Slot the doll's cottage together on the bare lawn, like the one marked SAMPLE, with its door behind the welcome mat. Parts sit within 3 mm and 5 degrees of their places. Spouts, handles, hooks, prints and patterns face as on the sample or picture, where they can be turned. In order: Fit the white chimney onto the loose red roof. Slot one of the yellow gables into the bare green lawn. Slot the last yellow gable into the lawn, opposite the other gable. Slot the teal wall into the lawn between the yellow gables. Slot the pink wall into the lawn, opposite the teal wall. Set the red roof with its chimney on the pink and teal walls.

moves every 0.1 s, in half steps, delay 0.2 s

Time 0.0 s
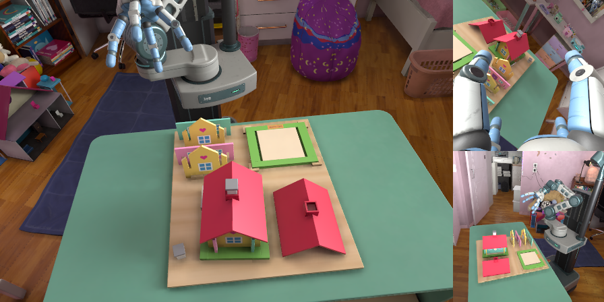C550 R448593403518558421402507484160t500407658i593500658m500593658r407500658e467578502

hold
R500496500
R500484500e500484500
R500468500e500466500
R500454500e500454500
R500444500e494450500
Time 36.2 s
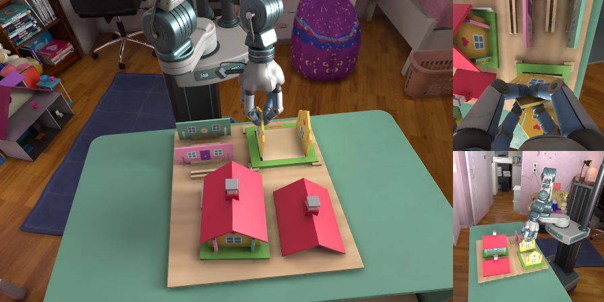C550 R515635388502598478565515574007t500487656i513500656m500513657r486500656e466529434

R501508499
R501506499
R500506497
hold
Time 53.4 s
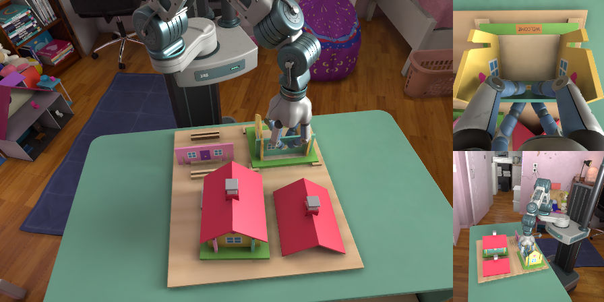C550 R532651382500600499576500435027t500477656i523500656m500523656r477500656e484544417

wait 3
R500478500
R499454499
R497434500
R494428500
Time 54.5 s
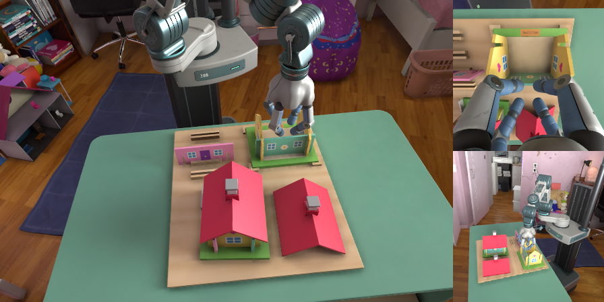C550 R530635382500600499576499435030t500476658i525500657m500524657r475500657e478538421

R400502497
R395516495503498500500
R394522493
R393520495i501500500r499500500
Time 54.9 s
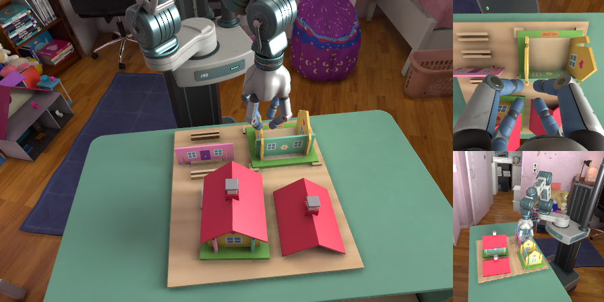C550 R514630381500600499576499435031t500475658i525500657m500525657r475500657e465535425

R394520496
R400520497
R412522496
R429522497
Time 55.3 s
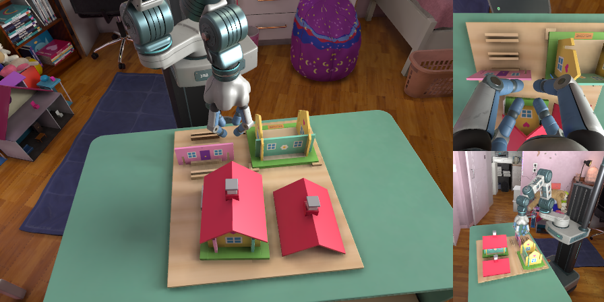C550 R491634380500600500576500435031t500475658i525500657m500525657r475500657e453533429

R458524498
R480524499
R494516500
hold
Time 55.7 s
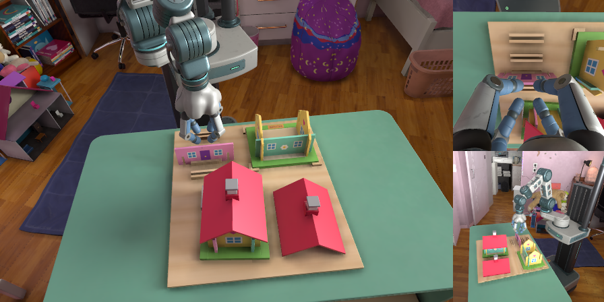C550 R476639379500600500576500436031t500475658i525500657m500525657r475500657e447533431

hold
hold
R500516500
R500530500
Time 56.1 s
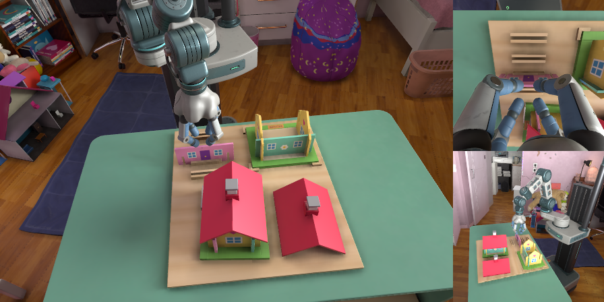C550 R476641379500600500576500435031t500475658i525500657m500525657r475500657e448533430

R500540500
R500542500
R500536500
R500528500
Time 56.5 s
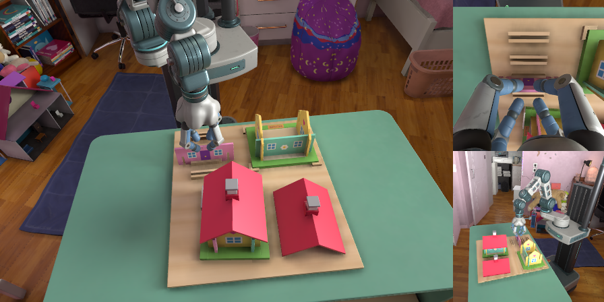C550 R476647379500600500576500435031t500475658i525500657m500525657r475500657e449534427

hold
R500504500
hold
Rt500512500i489500500m500489500r511500500
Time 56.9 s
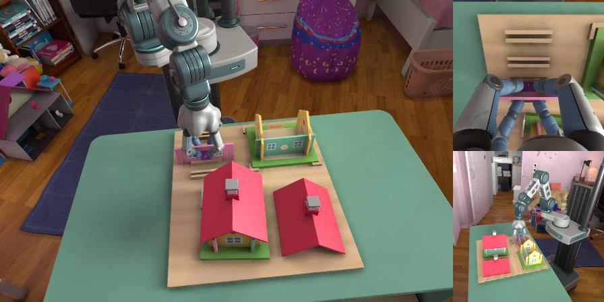C550 R476652379500600500576500435031t500475658i525500657m500525657r475500657e451536424

Rm500488500
Rt500512500i489500500m500488500r511500500
Ri495500500m500495500r505500500
Rt500502499i499500500m500498499r501500500
Rt500512493i485500491m500483490r516500491
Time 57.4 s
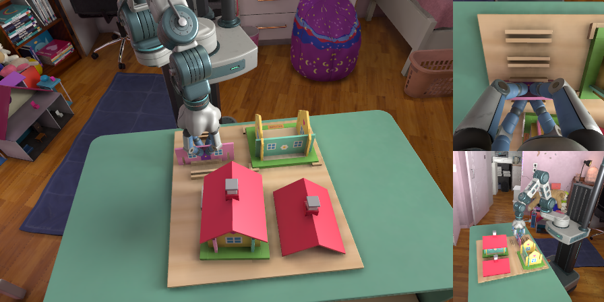C550 R476652379500600500576500435012t500485659i516500658m500516658r484500658e451536424

Rt500520487i473500482m500471481r528500481
hold
Rt500517490i477500485m500474483r525500484
Rt500518489i475500484m500473482r526500483
Ri474500483m500472481r527500482
R500488500
R500466500
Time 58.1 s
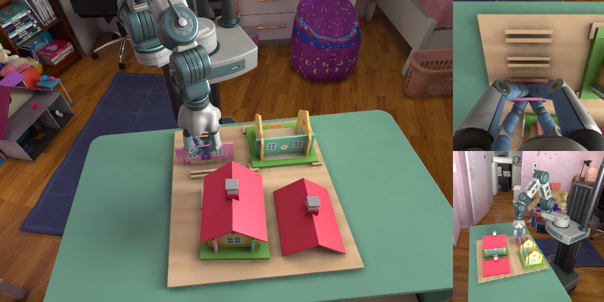C550 R476652379500600500576500435007t500488657i513500656m500514657r486500657e451536424

R500446500
R500432500
R500426500500500497500
R500424500
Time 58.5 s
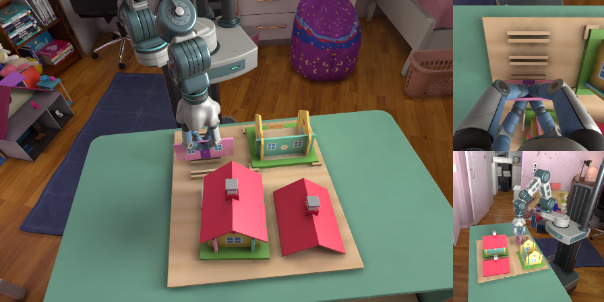C550 R476646379500600500576500435007t500488657i513500656m500514657r486500656e449534427

R501424501
R507426502501500499500t500519488r528500481
R518430505502502496500
R533438513m500471481
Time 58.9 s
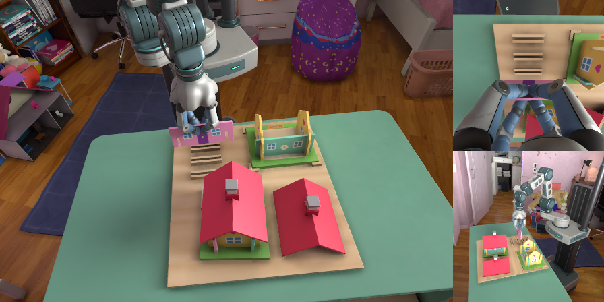C550 R476630379501600499576499435007t500488657i513500656m500514657r486500656e445530435

R554454524
R578474535500500497500
R590490540502500496500
R596502543502500496500
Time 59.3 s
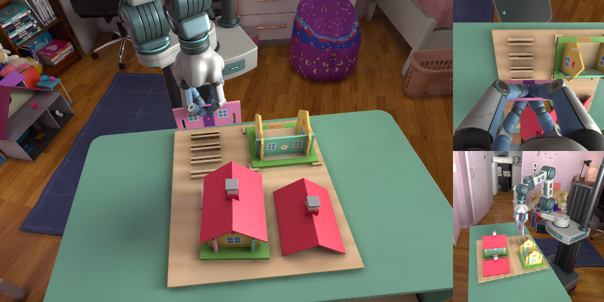C550 R483617382503600500576497435007t500488657i513500656m500514657r486500656e444529440

R598506543502500496500
R598508543499500496500
R594506541499500496500e536510483
R591506541502500496500m499471480r529500480
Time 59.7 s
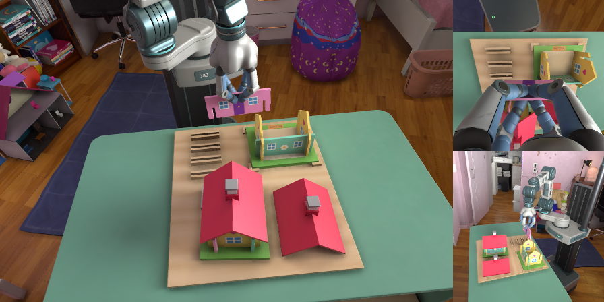C550 R502616391506600500575496434007t500488657i513500656m500514657r486500656e450529438

R580508538502500496500
R569510529
R547516519
R524520511
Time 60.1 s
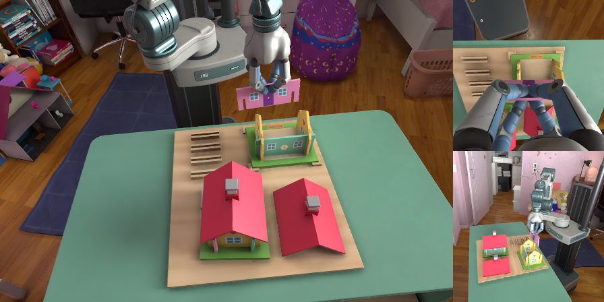C550 R522618400508600500575494434007t500488657i513500656m500514657r486500656e458530435

R510520505500500497500
hold
hold
hold
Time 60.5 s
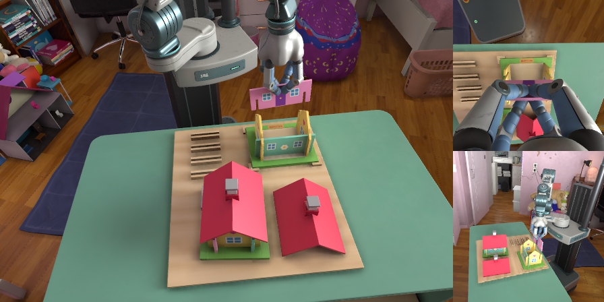C550 R529622403509600500575494434007t500488657i513500656m500514657r486500656e463531434

R500508500
R499516501499502499500
R499518501
R500516500
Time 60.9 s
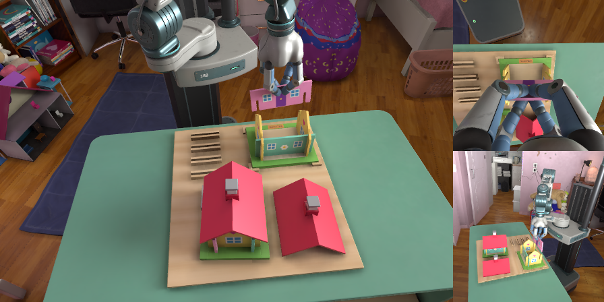C550 R529622403509600500575493434007t500488657i513500656m500514657r486500656e463531434

R500518500
R500520500
R499522499m499470479
R499526499m499470479
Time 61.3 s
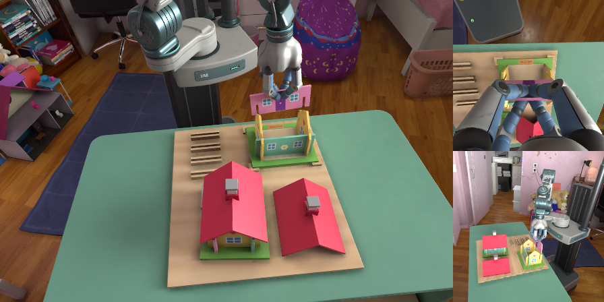C550 R529626403510600500575492434007t500488657i513500656m500514657r486500656e464531433

R500530500m499470480
R500534500m499470480
R500534500i473500482m499470479
R500532500
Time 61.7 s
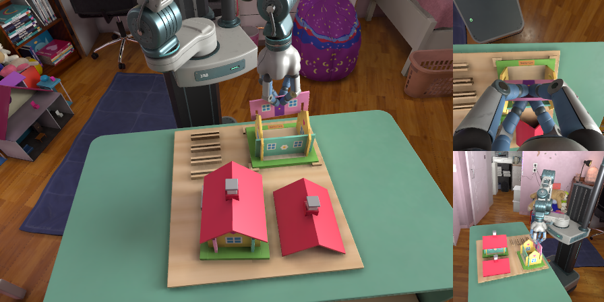C550 R528632403510600500575492434007t500488657i513500656m500513657r486500656e466532432

R500526500
R500522500m499470479
R500518500m499470479
R500516500499500501500m499470479
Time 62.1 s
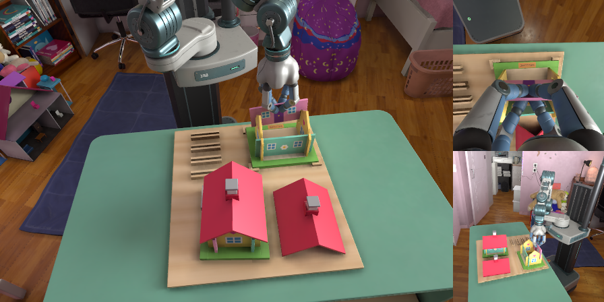C550 R529638403510600500575492434007t500488657i513500656m500513657r486500656e469534431

R500516500500500503500m499470479
R503516500500500506500m499470479
R504514499500500506500m499470479r530500479
R506512500500500506500m499470479
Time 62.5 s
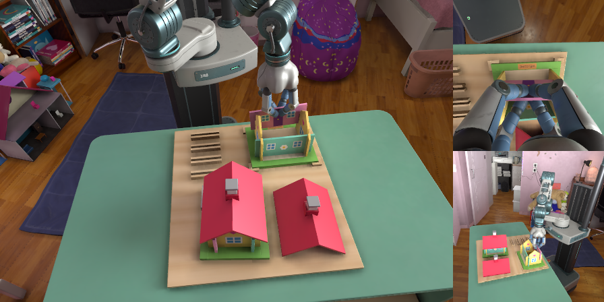C550 R529642403509600499575493434007t500488657i513500656m500513657r486500656e471535430

Rm499470479
R501502501499500501500m499470479
Rm498470479
R500500500m498470479
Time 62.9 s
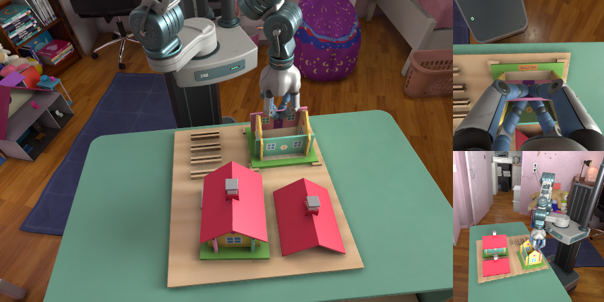C550 R529644403505600499575496434007t500488657i513500656m500513657r486500656e474536429

R500502500m498470479
R503508500501500504500m498470479
R506516500501500507500m498470478
R507522499501500507500m498470479
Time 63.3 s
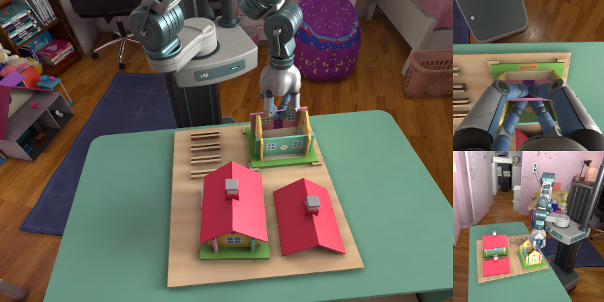C550 R529644403505600499575495434007t500488657i513500656m500513657r486500656e475536429

R506520500500500506500m498470479
R503520500m498470479
R503520500m498469479
R501520499m498469479
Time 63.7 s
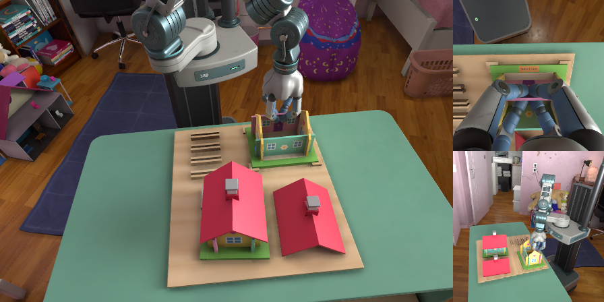C550 R530648403500600499575500434007t500488657i513500656m500513657r486500656e479538427

R500518500m498470479
R500524500m498469478
R500528500t500521487i471500479
R500528500t500522486i470500478m500468477r531500478
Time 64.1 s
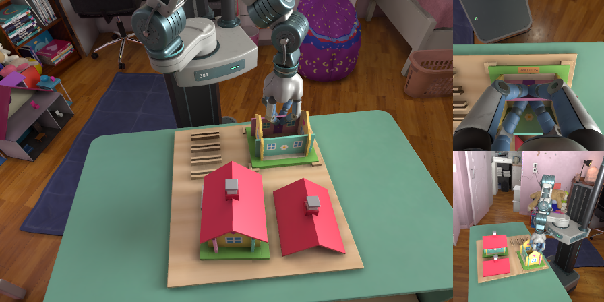C550 R530650403500600499575499434006t500488656i513500656m500513656r486500656e481538427

Ri469500478m500467476r532500477
Rt500523485i468500477m500466475r533500476
Ri468500476r533500475
R500526500
R500516500m500466474r534500475
R500508500t500518489i475500483m500473482r527500483
R500506500t500506497i491500495m500490495r510500495
Rt500499500i501500500m500501500r499500500
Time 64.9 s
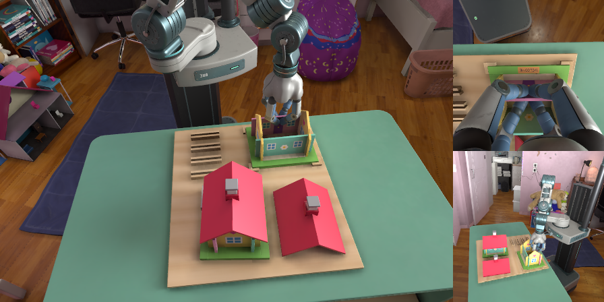C550 R530650403500600499575499434006t500488656i512500655m500513656r487500656e481538427

Rt500497500i503500500m500503500r497500500
Rt500495500i505500500m500505500r495500500
Rt500490500i510500501m500509500r490500500
Rt500489501i512500502m500510501r489500501
Rt500493501i507500502m500507501r494500501
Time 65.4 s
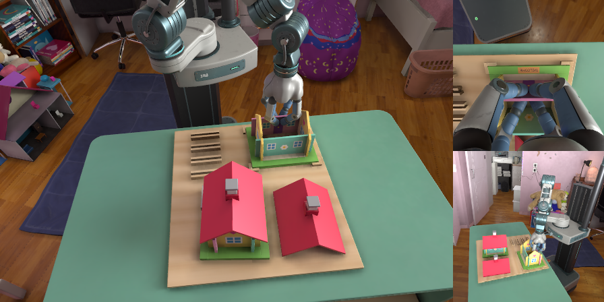C550 R530650403500600499575500434013t500484656i516500656m500516657r483500656e481538427

R500496500t500498501m500503501r499500501
R501476499i499500500
R500452500i499500500
R500434500m500499500
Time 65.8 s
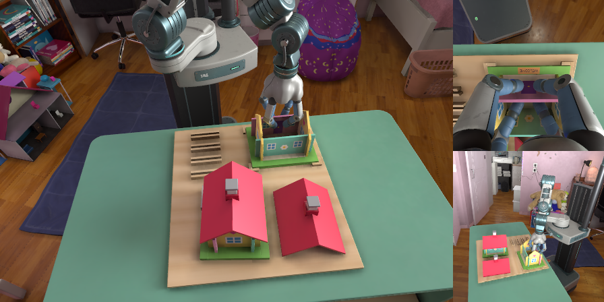C550 R530651403500600499575500434031t500475657i525500658m500525657r474500657e481538427

R500430500
R500440500
R500456500
R500476500
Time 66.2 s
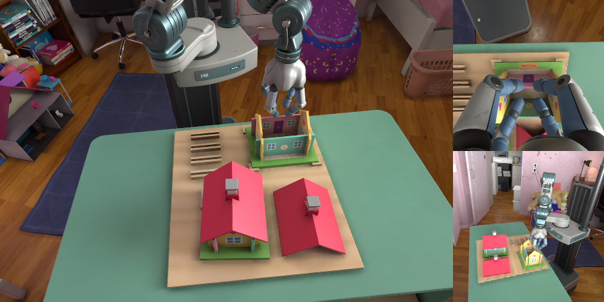C550 R530638403500600499575499434030t500475658i525500658m500525658r476500658e475534429

hold
R500500500
hold
Ri501500500m500501500r499500500
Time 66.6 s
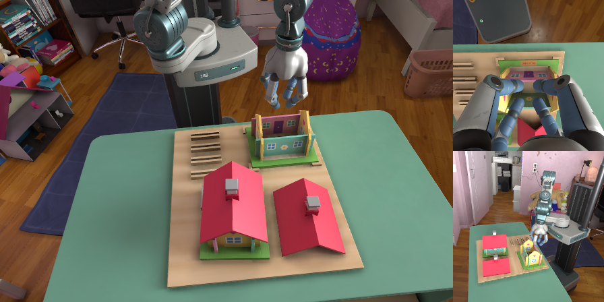C550 R530632403500600499575500434030t500475658i525500658m500524658r476500658e473533431

Rt500490503i514500504m500510503r486500504
Rt500468507i545500506m500532507r455500506
Rt500447504i575500495m500554504r425500495
Rt500446497i578500483m500558497r422500483
Rt500461493i560500476m500543493r440500476
hold
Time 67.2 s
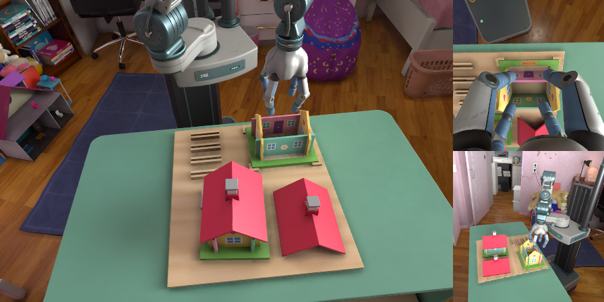C550 R530632403500600499575500434086t500446664i562500664m500551664r438500664e473533431

Ri515500489m500509497r484500488
Ri507500494r493500494
R501496499500498500500t500505500m500495500
R502480493499496501500t500512500m500488500
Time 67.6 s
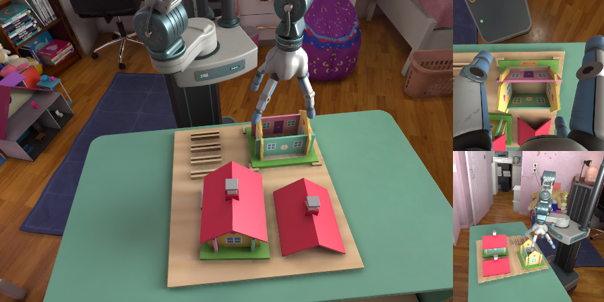C550 R530632403500600499575500434160t500407658i620500641m500592658r380500641e473533431

R502464485497492503500r499500499
R505468458497486503500t500511499m500490499
R510482431496480504500t500511499m500490499
R514498409493476507500t500512500m500489500e534526469
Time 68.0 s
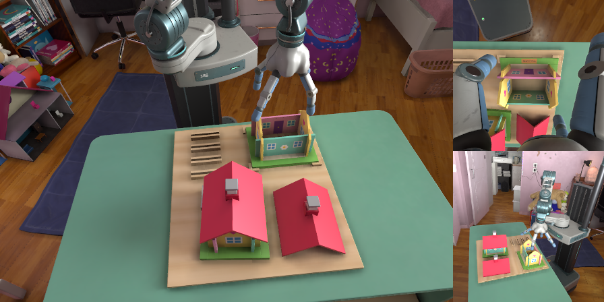C550 R531628401499600498577500436147t500417658i624500639m500583658r377500638e472532431

R513508399490474507500t500513500m500488500e540530464
R512512394488470505500t500513500m500488500e544526460
R515512392488468505500t500512500m500488500
R515512392487468504500t500512500m500488500
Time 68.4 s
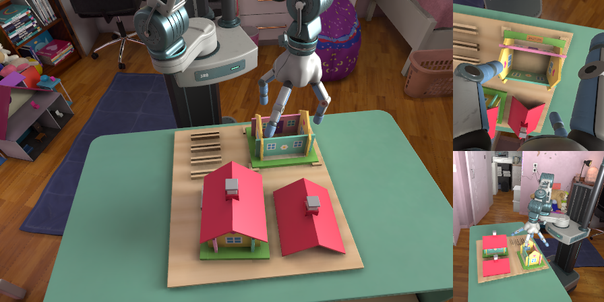C550 R533626384496600494587500450121t500431657i624500638m500571658r376500638e479537424

R514512393486468502500t500512500m500488500
R514512393486466502500t500512500m500488500
R515512392486468502500t500512500m500488500
R514512396486472502500t500512500m500488500
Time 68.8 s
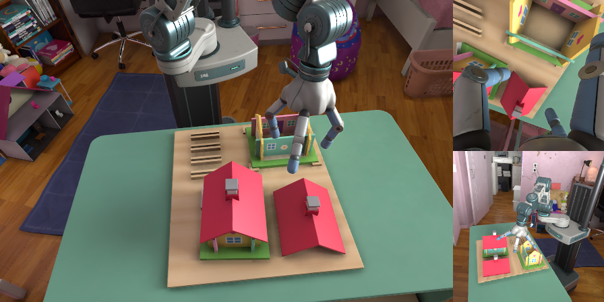C550 R536629361496599485596500472092t500447657i624500638m500558658r376500638e488542415

R513512402487474501500t500512500m500488500
R511518420490480501500t500505500m500487500
R509526438492484500500t500505500m500493500
R505530463494490500500m500494500
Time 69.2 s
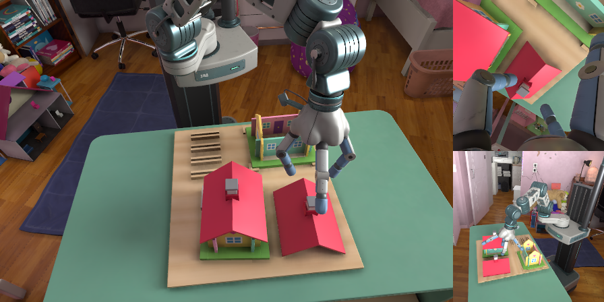C550 R539631339498597476600500493063t500462657i624500638m500544658r376500638e494549406

R502528485496494498500t500503499m500496498
R502516496t500508497i498500502m500487496r503500503
Rt500503499i500500499m500495498r500500501
R500500500t500506498i498500502m500490497r504500504
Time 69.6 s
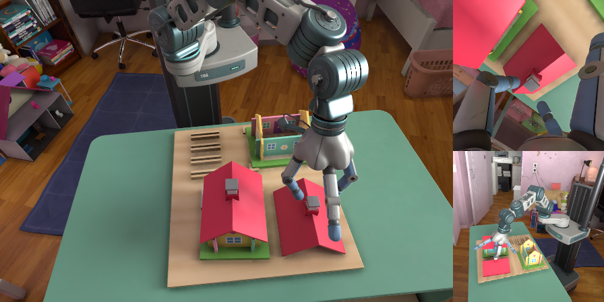C550 R540637330500596473600500502050t500466657i624500638m500535657r376500638e497553401

Rt500496502i501500499m500505502r499500499
R500504500
R500518500
R499534501e499522493
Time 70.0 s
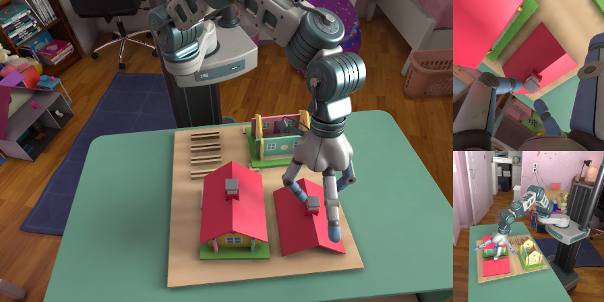C550 R540637330501596472600500502036t500472655i623500639m500527655r378500640e497554401

R499548501r499500499e499524493
R500550500
R500544500
R500534500
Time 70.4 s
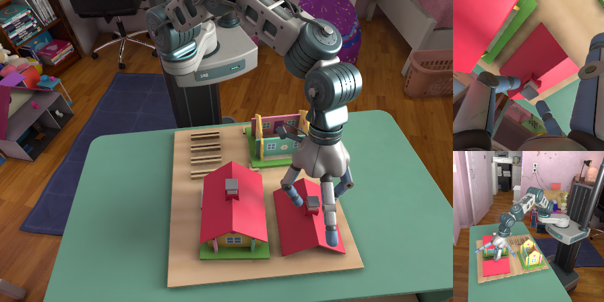C550 R540644330501596472600500502047t500467657i624500638m500533657r376500638e497557400

R499518501
hold
hold
Rt500506500m500495500
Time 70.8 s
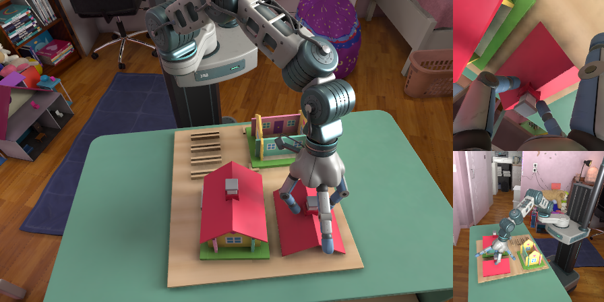C550 R540651330501596472600500502047t500467657i624500638m500533657r376500638e498560398

R499500499t500512500m500489500
Rt500512500m500489500
Rt500505500m500489500
Rt500503500m500496500
